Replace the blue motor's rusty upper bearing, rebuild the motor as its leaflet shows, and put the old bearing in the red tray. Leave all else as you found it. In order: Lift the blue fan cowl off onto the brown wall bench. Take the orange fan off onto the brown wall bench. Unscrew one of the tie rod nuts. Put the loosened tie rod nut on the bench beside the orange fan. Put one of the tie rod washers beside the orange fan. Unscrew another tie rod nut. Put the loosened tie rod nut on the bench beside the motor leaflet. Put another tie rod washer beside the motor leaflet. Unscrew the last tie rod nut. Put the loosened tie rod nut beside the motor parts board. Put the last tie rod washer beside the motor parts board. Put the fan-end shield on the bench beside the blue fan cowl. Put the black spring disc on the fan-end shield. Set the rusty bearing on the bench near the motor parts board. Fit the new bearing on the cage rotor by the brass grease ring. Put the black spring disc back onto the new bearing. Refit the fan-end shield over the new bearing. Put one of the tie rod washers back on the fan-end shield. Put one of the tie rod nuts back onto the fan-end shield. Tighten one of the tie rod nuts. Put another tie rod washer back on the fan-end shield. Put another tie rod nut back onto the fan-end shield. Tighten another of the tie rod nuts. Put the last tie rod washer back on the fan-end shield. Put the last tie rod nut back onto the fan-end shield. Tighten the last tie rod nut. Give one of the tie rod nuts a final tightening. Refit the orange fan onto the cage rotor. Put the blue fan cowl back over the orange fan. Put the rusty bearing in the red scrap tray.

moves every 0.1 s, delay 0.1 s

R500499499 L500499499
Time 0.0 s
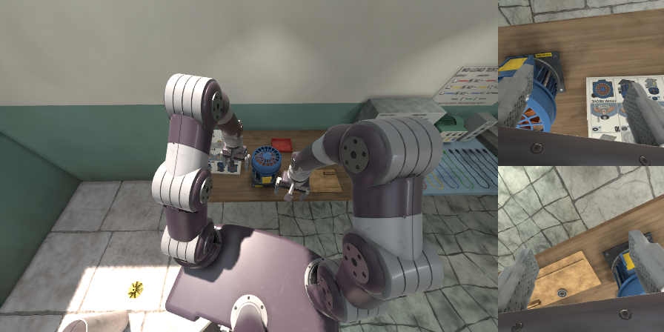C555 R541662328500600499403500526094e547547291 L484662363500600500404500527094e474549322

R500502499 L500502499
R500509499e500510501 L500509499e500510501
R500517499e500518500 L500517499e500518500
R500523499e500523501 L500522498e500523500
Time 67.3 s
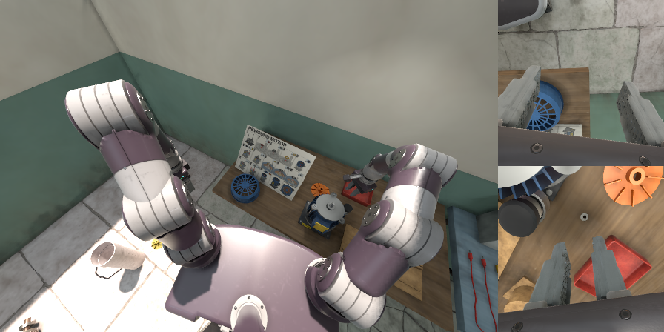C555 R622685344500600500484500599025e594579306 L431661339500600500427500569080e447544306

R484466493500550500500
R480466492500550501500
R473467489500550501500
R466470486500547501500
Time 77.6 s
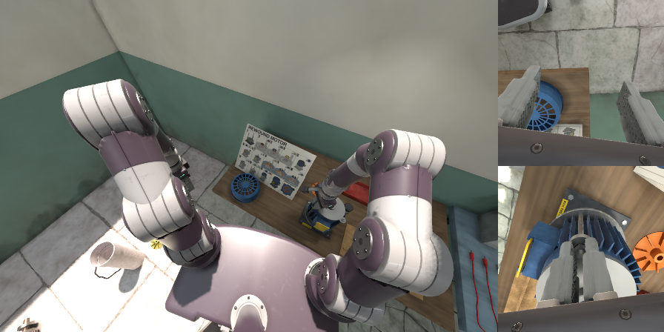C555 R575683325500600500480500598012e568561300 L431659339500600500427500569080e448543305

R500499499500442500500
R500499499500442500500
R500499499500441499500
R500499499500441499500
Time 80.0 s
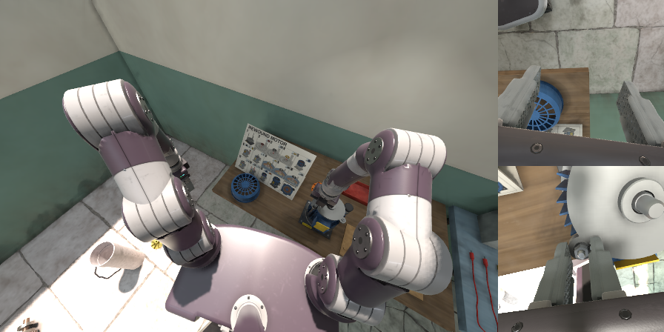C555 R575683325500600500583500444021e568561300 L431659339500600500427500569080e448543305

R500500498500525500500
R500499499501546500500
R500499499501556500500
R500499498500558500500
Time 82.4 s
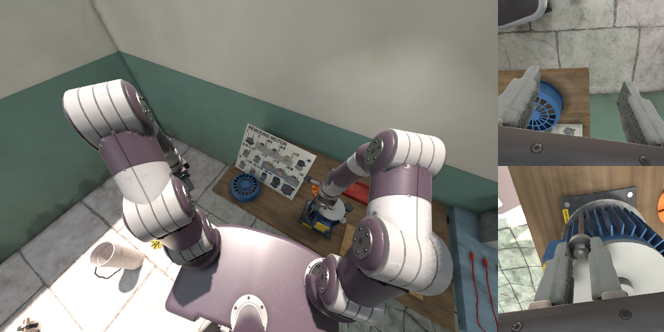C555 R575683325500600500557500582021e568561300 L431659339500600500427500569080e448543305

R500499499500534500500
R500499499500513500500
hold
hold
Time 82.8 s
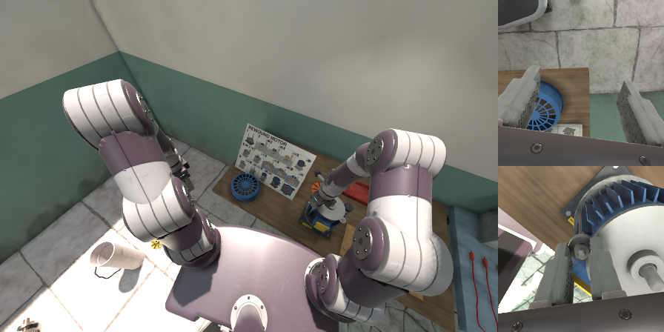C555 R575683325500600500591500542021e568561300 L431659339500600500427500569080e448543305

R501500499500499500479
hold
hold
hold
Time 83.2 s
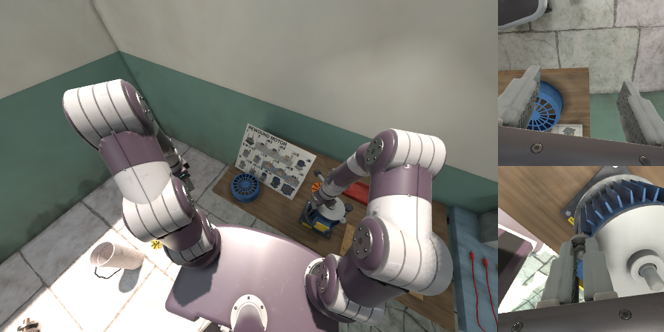C555 R575683325500600500590500543012e568561300 L431659339500600500427500569080e448543305

R500499498501496500500
R500499498501476500500
R500499498500454500500
R500499498500443499500
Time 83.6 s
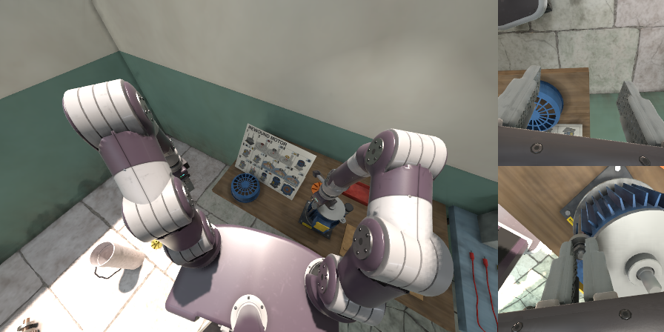C555 R575683325500600500583500555012e568561300 L431659339500600500427500569080e448543305

R500499498500441499500
R500499499500442500500
R500499499500442500500
R500499499500441499500
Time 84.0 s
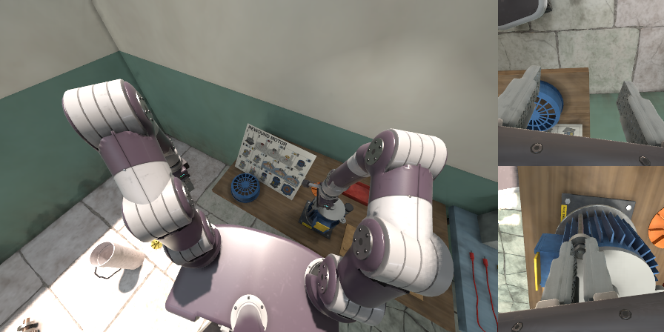C555 R575683325500600500513500599012e568561300 L431659339500600500427500569080e448543305

R500499499500441499500
R500499499500441500500
R500499499499441500500
R500499499499442499500
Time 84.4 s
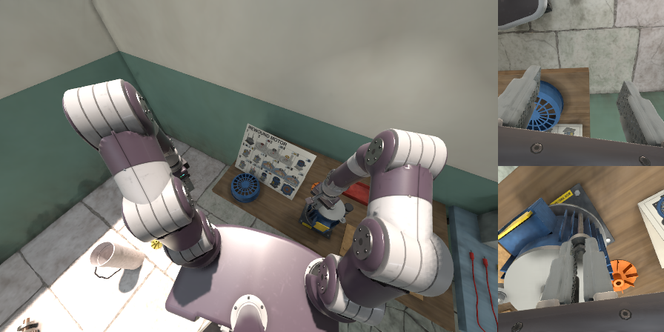C555 R575683325500600500432499573012e568561300 L431659339500600500427500569080e448543305

R500499499500442499500
R500499499500441499500
R500499499500441499500
R500499499500441500500
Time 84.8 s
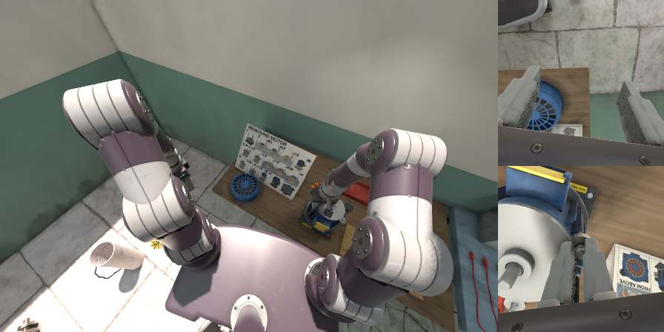C555 R575683325500600500400500495012e568561300 L431659339500600500427500569080e448543305

R500499499500442500500
R500499499500442499500
R500499499500441499500
R499499499500441500500
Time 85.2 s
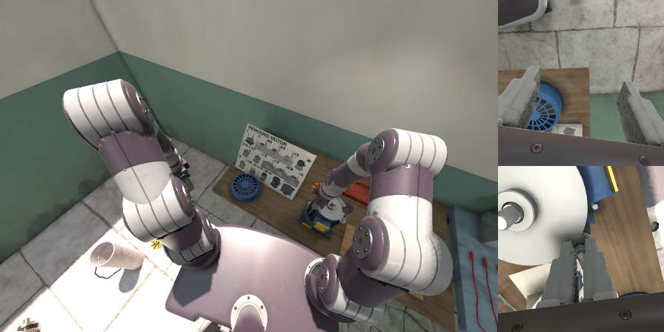C555 R575683325500600500439500421012e568561300 L431659339500600500427500569080e448543305

R499499499500441500500
R499499499500441500500
R499499499500442500500
R499499499500442500500
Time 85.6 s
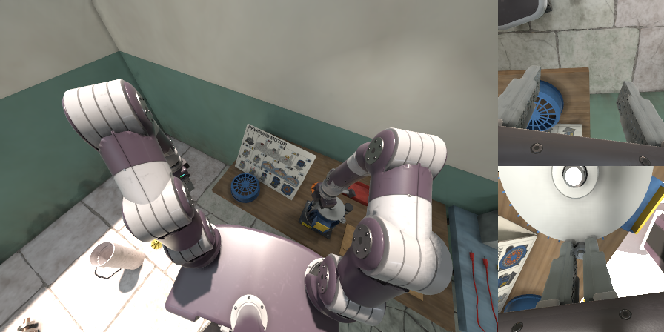C555 R575683325500600500522500403012e568561300 L431659339500600500427500569080e448543305

R499499499500445500500
R500499499500465500500
hold
hold
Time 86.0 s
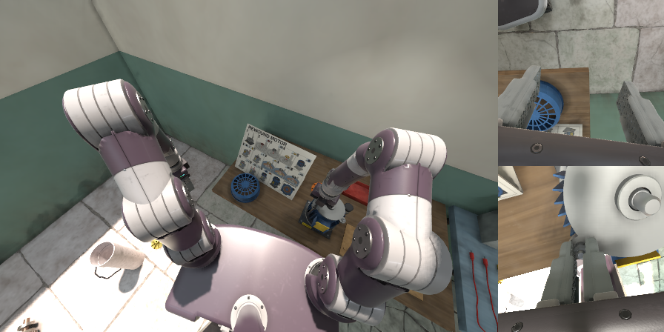C555 R575683325500600500581500442012e568561300 L431659339500600500427500569080e448543305

hold
R500499499500500500514
R499499499500500500509
hold
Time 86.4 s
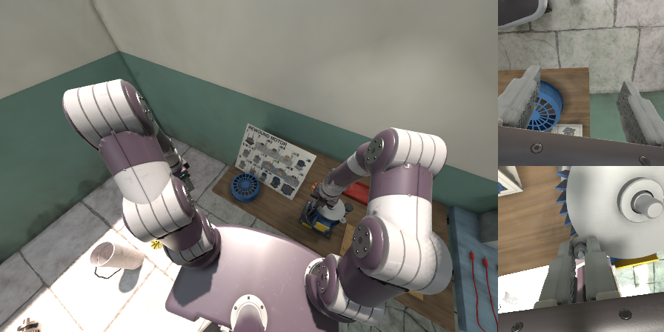C555 R575683325500600500582500443025e568561300 L431659339500600500427500569080e448543305

hold
R501500498500504500500
R501500498501524500500
R500499499501546500500
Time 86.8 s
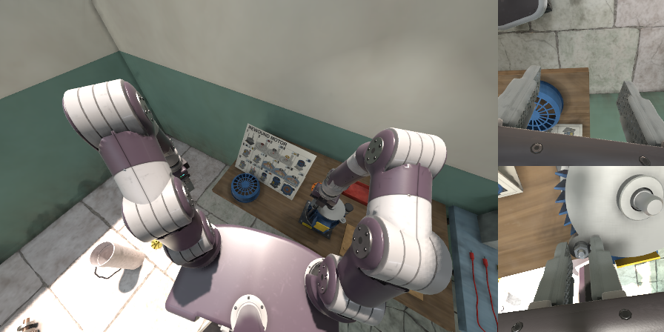C555 R575683325500600500578500438021e568561300 L431659339500600500427500569080e448543305

R500499499500557500500
R500499499500558501500
R500499499500558501500
R500499499500559500500
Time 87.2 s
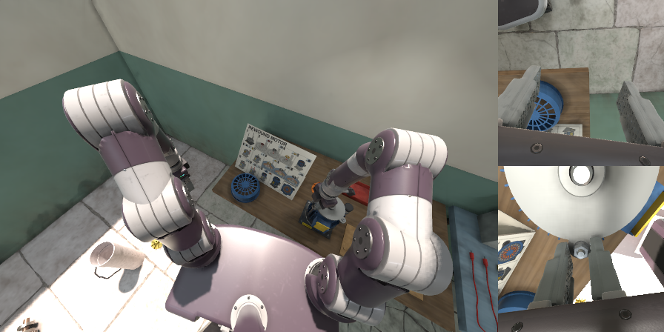C555 R575683325500600500508500400021e568561300 L431659339500600500427500569080e448543305

R500500499500559500500
R500500499500559500500
R501499499500559500500
R501499499500559500500
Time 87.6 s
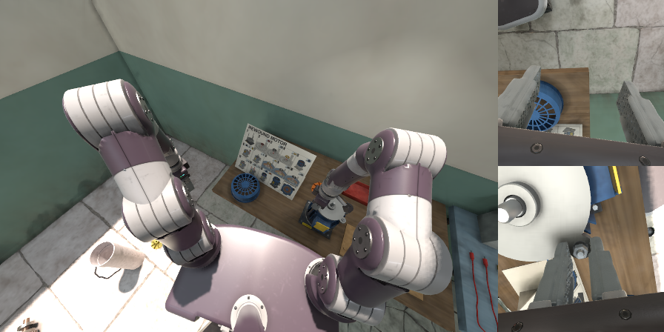C555 R575683325500600500428500430021e568561300 L431659339500600500427500569080e448543305

R500499499500558500500
R500499498501559500500
R500499498501559500500
R500500499500559501500
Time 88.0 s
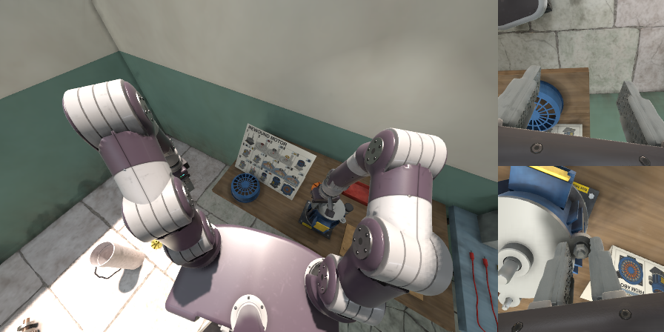C555 R575683324501600500401501510021e568561300 L431659339500600500427500569080e448543305

R500500499500558501500
R500499499501558500500
R500499499501558500500
R500499499500559501500
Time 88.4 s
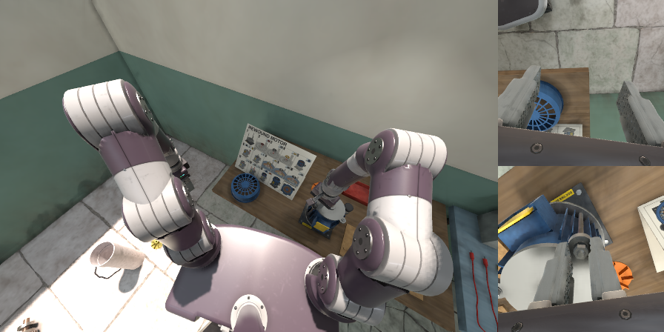C555 R575683325501600500443500582021e568561300 L431659339500600500427500569080e448543305

R500499499500559501500
R500500499500559500500
R500500498500559500500
R500499499501559500500
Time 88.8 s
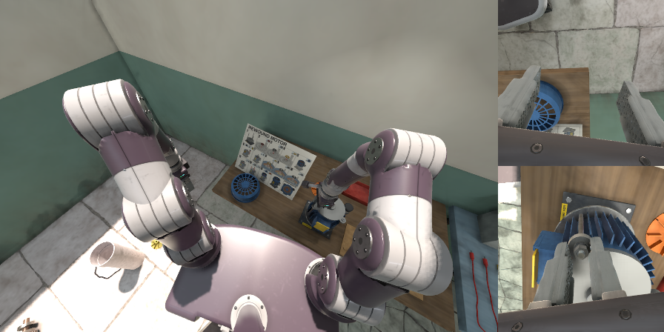C555 R575683325500600499527501596021e568561300 L431659339500600500427500569080e448543305

R500499499501559500500
R500499499500554500500
R501499499500534500500
R501499499500512500500
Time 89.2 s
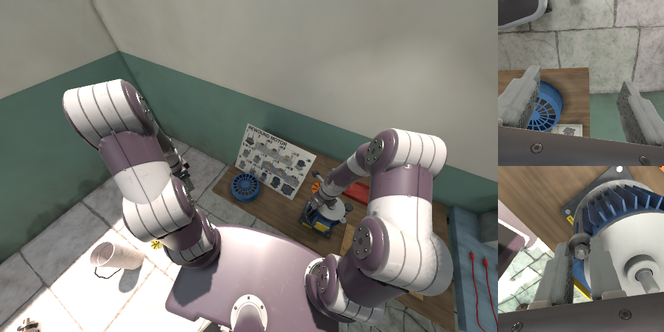C555 R575683325500600500588500547021e568561300 L431659339500600500427500569080e448543305

hold
hold
R500500499501500500479
hold
R500499499500500500500
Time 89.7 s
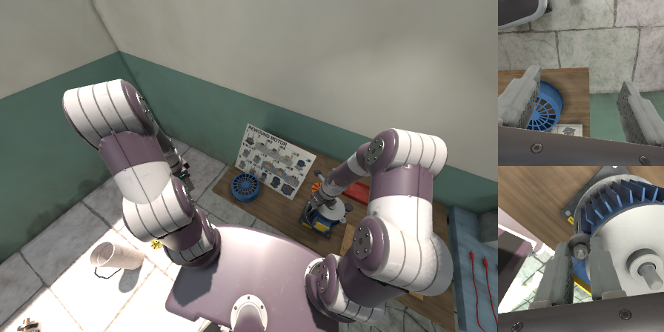C555 R575683325500600500590500543018e568561300 L431659339500600500427500569080e448543305

hold
R500499499500487500500
R500499499500464500500
R500499499500447500500
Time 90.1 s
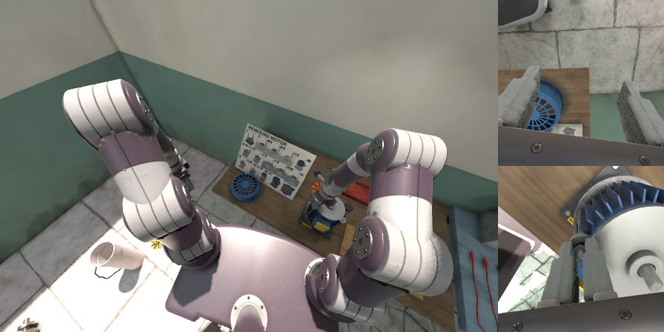C555 R575683325500600500587500549012e568561300 L431659339500600500427500569080e448543305

R500499499500442500500
R500499499500442500500
R500499499500441500500
R500499499500441500500
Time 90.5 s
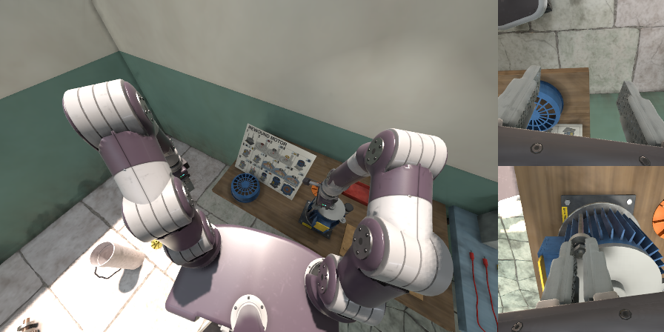C555 R575683325500600500524500597012e568561300 L431659339500600500427500569080e448543305

R500499499500441499500
R500499499500441499500
R500499499500442500500
R500499499500441500500
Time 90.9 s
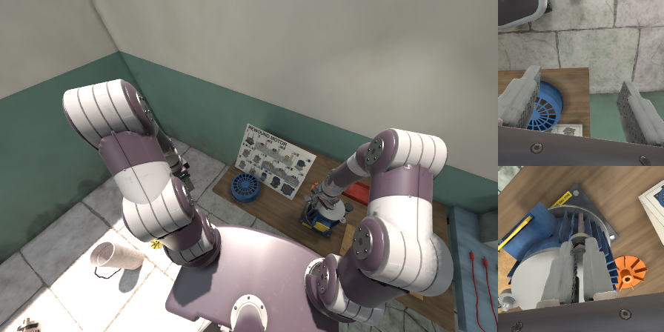C555 R575683325500600500441500580012e568561300 L431659339500600500427500569080e448543305

R500499499500441500500
R500499499500441500500
R500499499500442499500
R500499499500442499500
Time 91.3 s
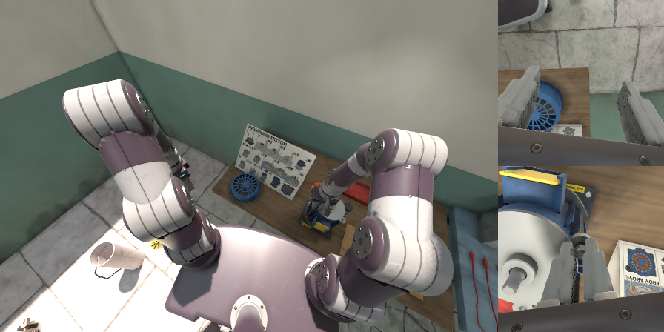C555 R575683325500600500400500506012e568561300 L431659339500600500427500569080e448543305

R500499499500442500500
R500499499500441499500
R500499499500441499500
R500499499500441500500
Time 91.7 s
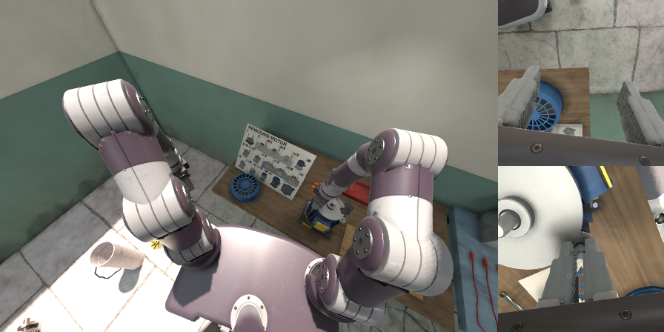C555 R575683325500600500431500428012e568561300 L431659339500600500427500569080e448543305

R500499499500441500500
R500499499500442500500
R500499499500442500500
R500499499500442499500
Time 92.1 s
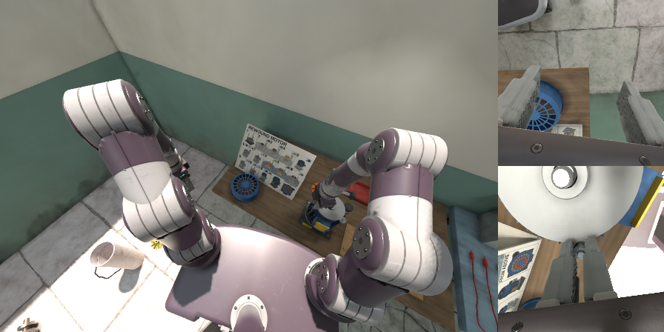C555 R575683325500600500511500401012e568561300 L431659339500600500427500569080e448543305

R500499499500441499500
R500499499500454500500
R500499499500477500500
hold
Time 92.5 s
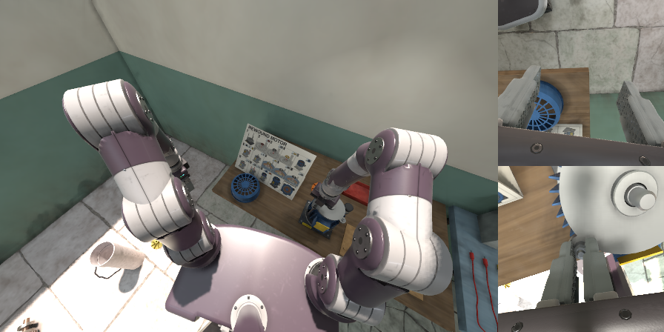C555 R575683325500600500579500439012e568561300 L431659339500600500427500569080e448543305

hold
R500499499500500500515
R500499499500500500509
R500499499500504500500
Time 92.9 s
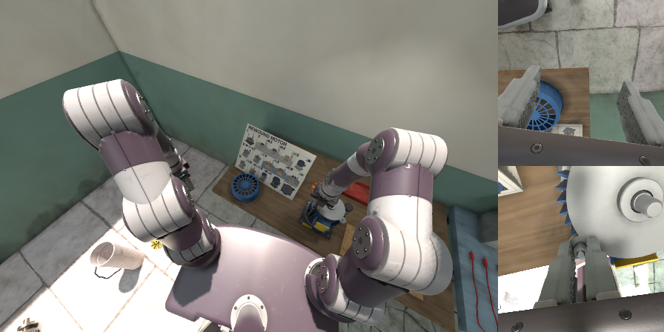C555 R575683325500600500582500443026e568561300 L431659339500600500427500569080e448543305

R500499499500524500500
R500499498500546500500
R500500498501557500500
R500500499501558500500
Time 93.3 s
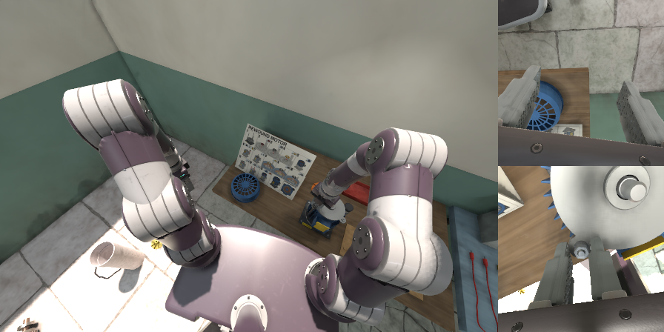C555 R575682325500600500558500419021e568560300 L431659339500600500427500569080e448543305

R500499499500559500500
R500499499500559501500
R500499499500559501500
R500499499500559500500
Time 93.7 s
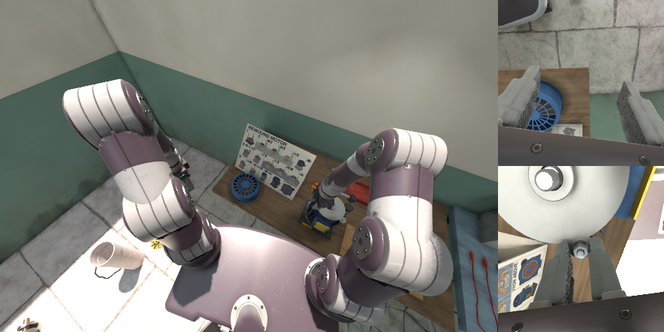C555 R575682325500600500475500403021e568561300 L431659339500600500427500569080e448543305

R500499499500558500500
R500500499500558500500
R501500499500559500500
R501499499500559500500
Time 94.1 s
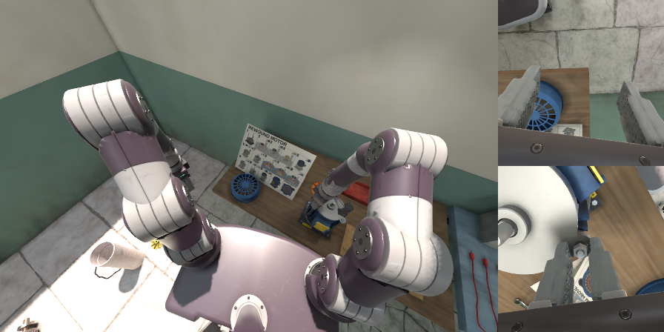C555 R575682325500600500410500457021e568561300 L431659339500600500427500569080e448543305

R500499498501559500500
R500499498501559500500
R500499499501558501500
R500500499500558501500
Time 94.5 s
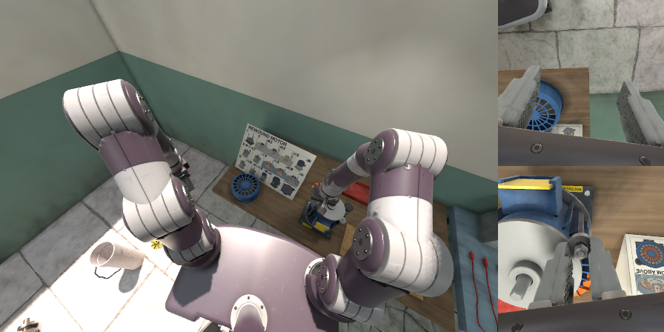C555 R575682325501600500409501542021e568560300 L431659339500600500427500569080e448543305

R500500499500559501500
R500499499500559500500
R500499499500559500500
R500499499501559500500
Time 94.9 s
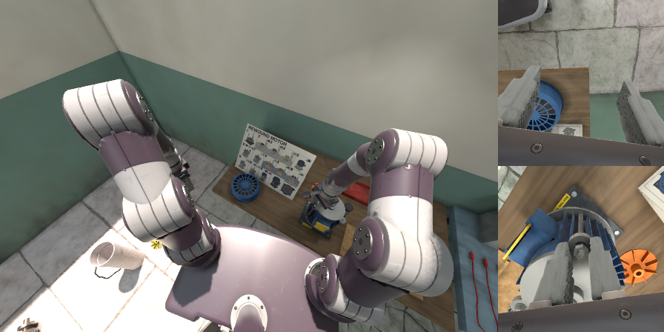C555 R575682325500600500473500596021e568561300 L431659339500600500427500569080e448543305

R500499499501558500500
R500499498500559500500
R500500499500559500500
R500500499501555500500
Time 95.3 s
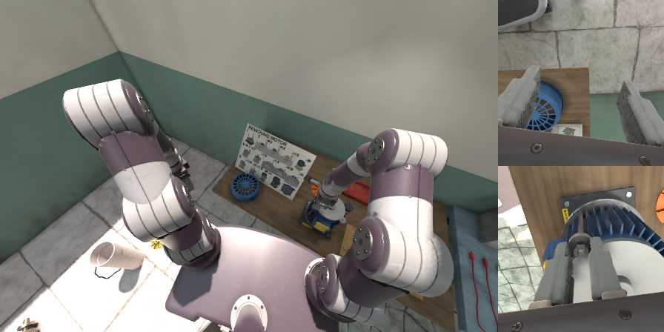C555 R575682325500600500557500582021e568561300 L431659339500600500427500569080e448543305

R500499499501534500500
R501499499500512500500
hold
hold
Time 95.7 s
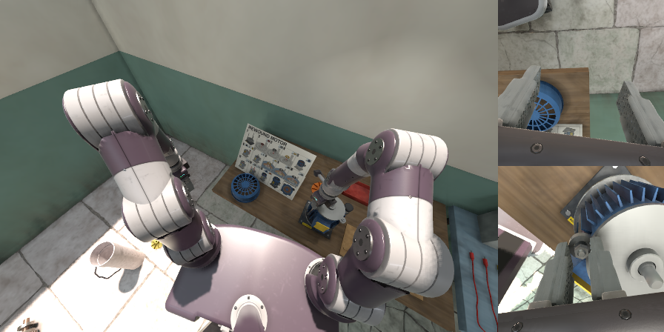C555 R575682325500600500590500543021e568561300 L431659339500600500427500569080e448543305

R500499499500500500479
hold
hold
hold
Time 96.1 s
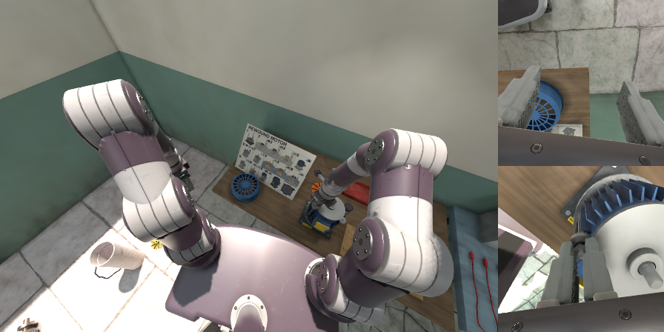C555 R575682325500600500591500542012e568561300 L431659339500600500427500569080e448543305

R500499499501495500500
R500499499500475500500
R500499499500454500500
R500499499500444500500
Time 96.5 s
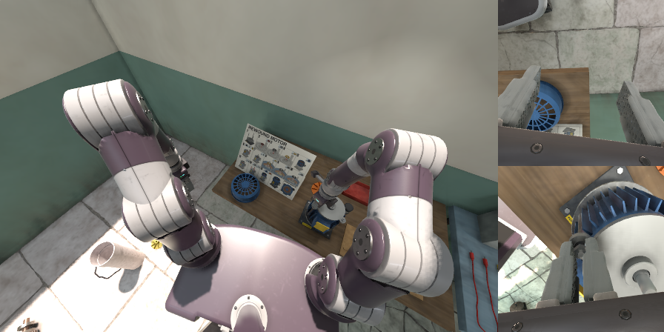C555 R575682325500600500577500564012e568561300 L431659339500600500427500569080e448543305

R500499499500442500500
R500499499500442500500
R500498499500442500500
R500498499500441500500
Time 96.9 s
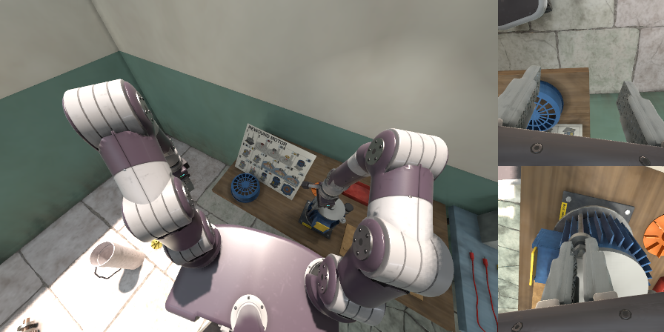C555 R575682325500600500502500600012e568561300 L431659339500600500427500569080e448543305

R500498499500441500500
R500498499500441499500
R500498499500442499500
R500498499500442500500
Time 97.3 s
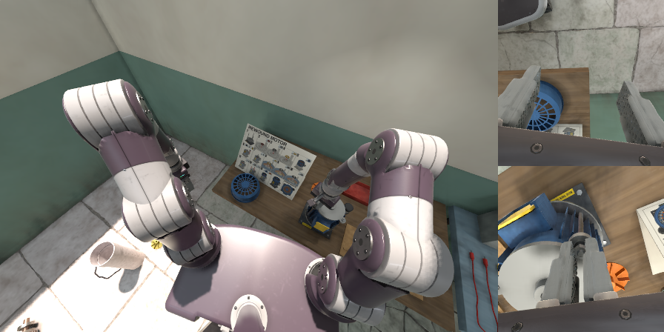C555 R575682325500600500424500565012e568560300 L431659339500600500427500569080e448543305

R500498499500441500500
R500498499500441499500
R500498499500441499500
R500498499500442499500
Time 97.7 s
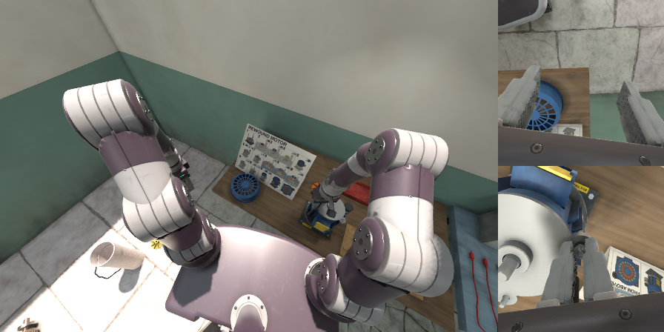C555 R575682325500600500401500484012e568560300 L431659339500600500427500569080e448543305

R500497499500441499500
R500497499500441499500
R500497499500441499500
R500497499500442500500
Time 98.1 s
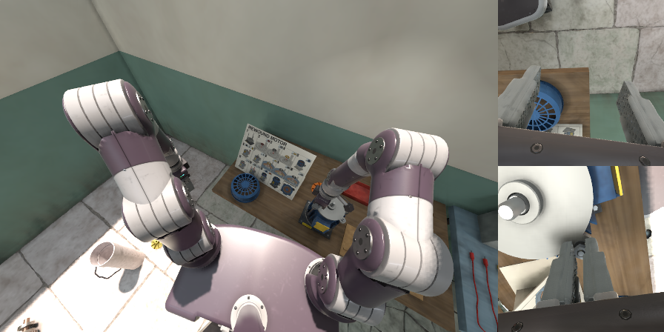C555 R575682324500600500449500414012e568560299 L431659339500600500427500569080e448543305

R500497499500442500500
R500497499500441499500
R500497499501441499500
R500497498500442500500
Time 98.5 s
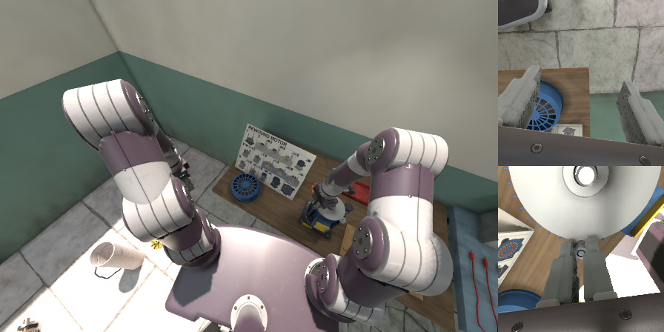C555 R575682325500600500533500406012e568560300 L431659339500600500427500569080e448543305

R500499499500446500500
R500500499500466500500
R500500499500487500500
hold
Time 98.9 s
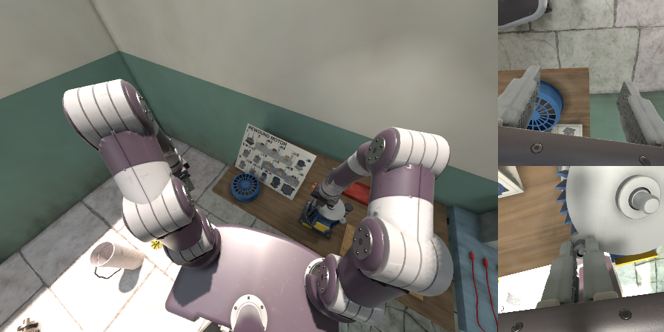C555 R575682325500600500582500443012e568560299 L431659339500600500427500569080e448543305

hold
R500495498
R500491499
R498487500500504500500
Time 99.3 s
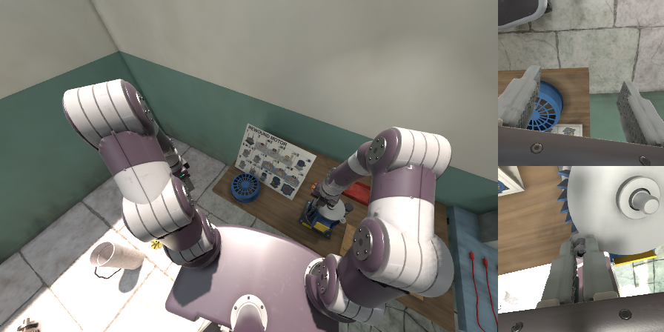C555 R575680325500600500582500443012e568559299 L431659339500600500427500569080e448543305

R494486503500510501500
R487488510500520501500
R480494516500529500500
R475504520500539500500
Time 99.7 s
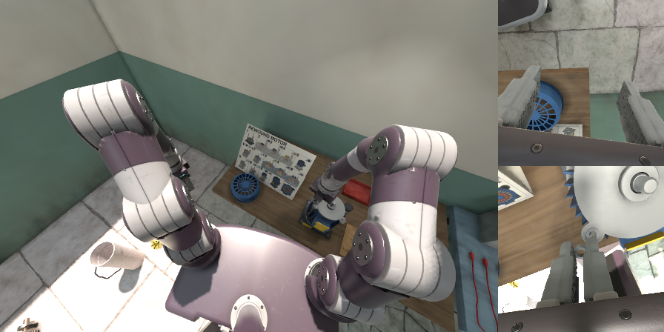C555 R571675328500600500568500427012e565556297 L431659339500600500427500569080e448543305

R474511521501545501500
R477518519501548501500
R481522515501549501500
R484524512501549501500
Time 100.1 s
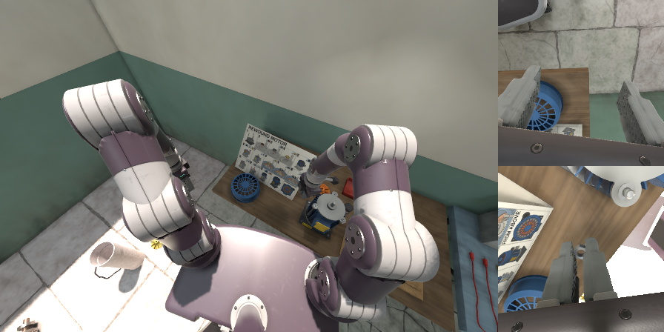C555 R561681336501600500508499400012e559561304 L431659339500600500427500569080e448543305

R486525510501549501500
R489527508501549501500
R491529507501550500500
R493530505500550500500
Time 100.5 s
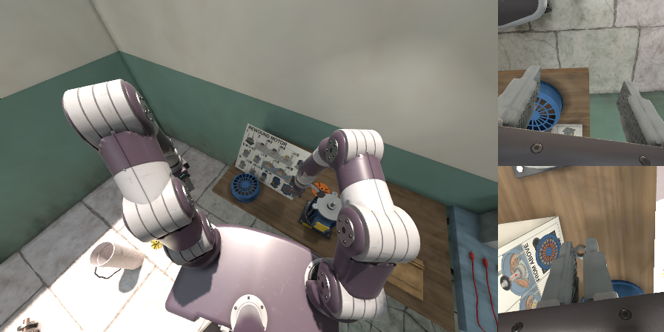C555 R556693341500600500440500420012e556570311 L431659339500600500427500569080e448543305

R494530504501549501500
R495532503501549501500
R496533503501549500500
R497535502501548500500
